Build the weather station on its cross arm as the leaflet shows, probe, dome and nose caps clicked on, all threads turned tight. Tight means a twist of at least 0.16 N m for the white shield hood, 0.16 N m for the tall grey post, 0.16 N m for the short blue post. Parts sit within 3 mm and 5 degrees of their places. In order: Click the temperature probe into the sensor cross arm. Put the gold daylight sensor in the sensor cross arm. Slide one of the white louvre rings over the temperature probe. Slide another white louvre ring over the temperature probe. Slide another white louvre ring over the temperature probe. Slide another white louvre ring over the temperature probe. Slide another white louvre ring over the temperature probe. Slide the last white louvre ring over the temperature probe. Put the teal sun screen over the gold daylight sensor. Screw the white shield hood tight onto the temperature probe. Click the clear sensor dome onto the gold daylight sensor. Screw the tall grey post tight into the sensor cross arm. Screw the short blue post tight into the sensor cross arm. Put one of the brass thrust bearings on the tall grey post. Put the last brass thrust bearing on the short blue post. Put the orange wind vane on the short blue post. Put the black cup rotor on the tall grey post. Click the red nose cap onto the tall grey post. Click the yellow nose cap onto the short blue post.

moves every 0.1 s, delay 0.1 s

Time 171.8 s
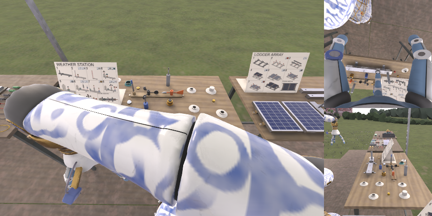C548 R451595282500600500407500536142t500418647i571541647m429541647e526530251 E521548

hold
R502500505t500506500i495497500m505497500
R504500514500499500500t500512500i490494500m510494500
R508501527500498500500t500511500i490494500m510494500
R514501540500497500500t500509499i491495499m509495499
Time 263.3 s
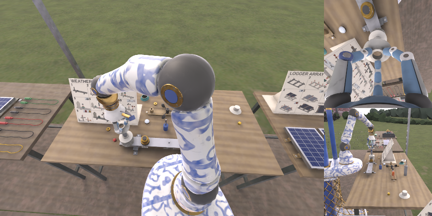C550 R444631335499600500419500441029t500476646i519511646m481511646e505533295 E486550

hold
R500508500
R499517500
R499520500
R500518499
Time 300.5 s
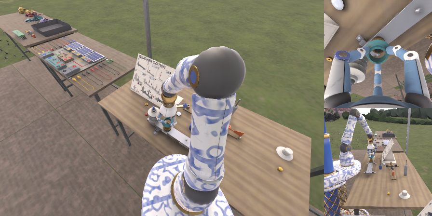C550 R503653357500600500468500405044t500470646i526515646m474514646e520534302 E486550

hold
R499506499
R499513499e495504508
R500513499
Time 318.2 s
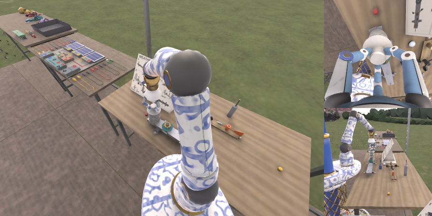C550 R482640372500600500600500493030t500476646i520511645m480510646e507538307 E486550

R502501501500553500500
R503501501500553499500
R503502501500552499500
R503502501500543499500t500522489i477488487
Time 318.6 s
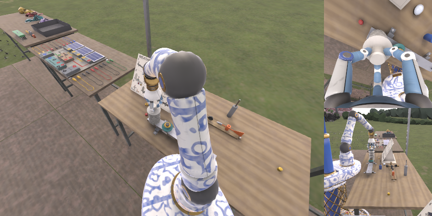C550 R482640372499600500565500424031t500476646i519512645m479510646e504538306 E486550

R503502500500532499500e479504494
R503502500500527499500e460509488
R503501500500525499500i480486488m528486485e450515485
R503500501501517499500e463513489
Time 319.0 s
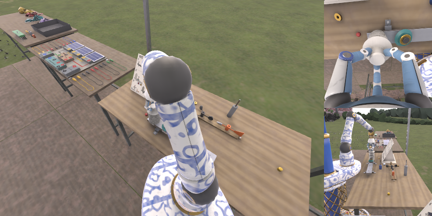C550 R482640372499600500522500403031t500476646i518513645m478509646e490541301 E486550

hold
hold
Ri480485487
R501500500500500500500
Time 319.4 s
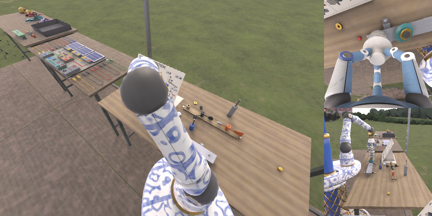C550 R482640372499600500513500401031t500477646i518512645m478510646e486542300 E486550

hold
Rt499522490m528486484
hold
R500500500500500500500
Rt499522490i480484488
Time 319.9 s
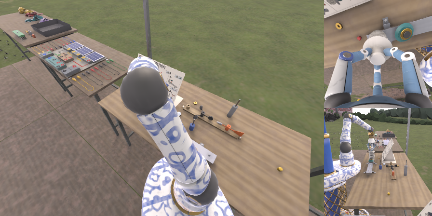C550 R482640372499600500513500401031t500477646i519512645m479510646e486542300 E486550

R501500500
hold
hold
R502500500t499512495i488491494m516492493
R503501501500499499500t500501500i499499500m502499500e495503500
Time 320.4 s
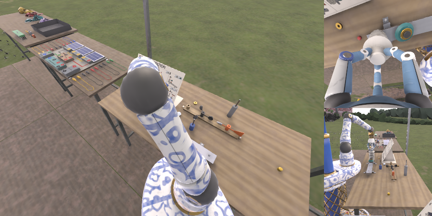C550 R482640372499600500513500401031t500476646i520512646m479511646e486542300 E486550

R503501501500497499500t500499500i501500500m499500500e493504499
R503501501500494499500t500499500i502501500m500501500e495503499
R503501501500485499500t500498500m500501500
R501501500500474500500t500498500i503501500m500501499
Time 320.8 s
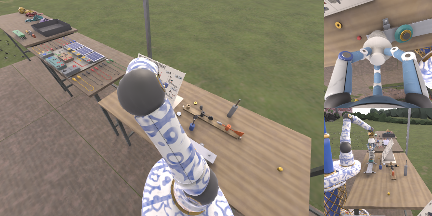C550 R483640373500600500520500402036t500475646i521513646m475512647e485543300 E486550

R501500500500462500500t500493500i506503500m496505499
R501500500500452500500i506503501m496506499
R500500500499448500500
R500500500499448500500i503501501m499501500
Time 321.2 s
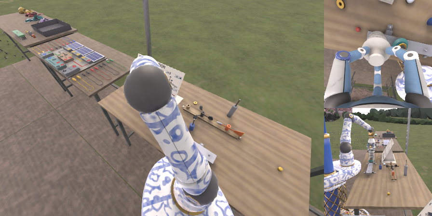C550 R483640372500600500573500431048t500468647i526516646m471516647e490541301 E486550

R500500500500448500500
R500500500500448500500
R500499500499448500500
R500500500499448500500
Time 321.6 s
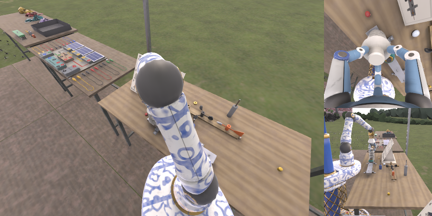C550 R483640373500600500600500504050t500467647i528516647m471517647e495539303 E486550

R500500500500448501500
R500499500500448501500
R500500500500448500500
R500500500499448500500
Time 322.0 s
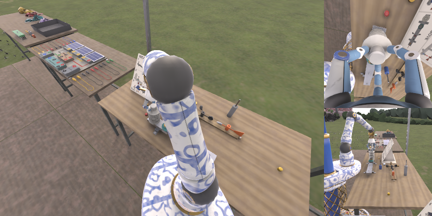C550 R483640373500600500568500574050t500467647i528516647m471516647e500538304 E486550

R500500499499448500500
R500500500500448500500
R500500500500448500500
R500500500499448500500
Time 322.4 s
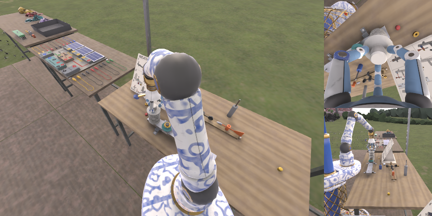C550 R483640373500600500495500600050t500467647i528516647m471516647e504538306 E486550

R500500500499448500500
R500500500500448501500
R500500500500448501500
R501500500500448500500
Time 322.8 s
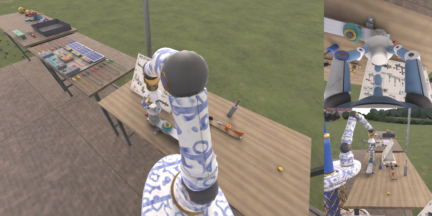C550 R483640373500600500426500567050t500467647i528516647m471516647e508538307 E486550

R500500500500448500500
R500499499500448500500
R500499499500448500500
R500500500500448500500
